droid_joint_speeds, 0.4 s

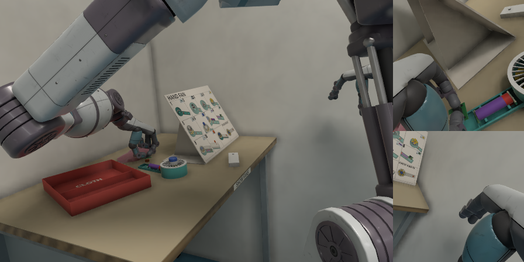R joints -4 32 23 134 43 -60 -2, 513 -396 180, 34 5 -94, 93 15 34, 119, tips 21 -14 152, 30 130 154, 6 130 154. L joints 38 54 -30 94 78 -58 -37, 661 358 42, 1 -1 -100, -63 78 -1, 0, tips 24 -44 133, 27 -71 135, 9 -55 79. Torso joints 524. Base. Camera -432 378 358, 96 -20 -21, -22 -97 -8

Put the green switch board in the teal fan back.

[0.00, 0.00, 0.00, 0.00, 0.00, 0.00, 0.00, 0.00, 0.000, 0.000, 0.000, 0.000, 0.000, 0.000, 0.000, 0.000, 0.000, 0.00, -0.01, 0.00, -0.01, 0.00, 0.00, -0.01, 1.00, 0.000, 0.000, 0.000, 0.000, 0.000, 0.000, 0.000, 0.000, 0.000, 0.000, 0.000, 0.000, 0.000]
